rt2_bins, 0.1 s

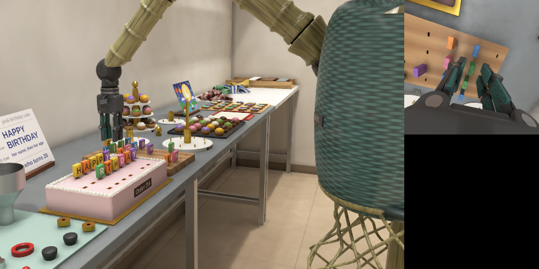R 785 -474 100, 1 0 -100, 90 -43 1, 34. Base. Camera 542 973 447, -5 -97 -23, -100 6 0

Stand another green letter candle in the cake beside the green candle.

0 128 128 122 128 128 128 177 128 128 128
